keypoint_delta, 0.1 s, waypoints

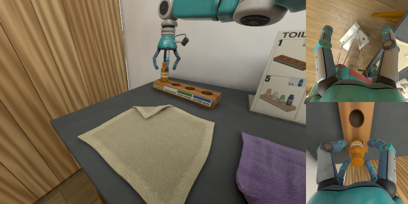R 61 92 535, -2 100 -1, -100 -2 1, 67, tips 0 -40 123, 40 0 123, 0 40 123, -40 0 123. L -291 19 4, 0 100 -1, -43 1 90, 126, tips 0 73 123, 73 0 123, 0 -73 123, -73 0 123. Base. Head -25 28. Camera 205, 0 46 89, 100 0 0

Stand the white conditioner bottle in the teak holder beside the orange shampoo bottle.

R518459475504500500495500499t500498499i501500500m500501500r499500500 L500500500501499501499500500 B500500499
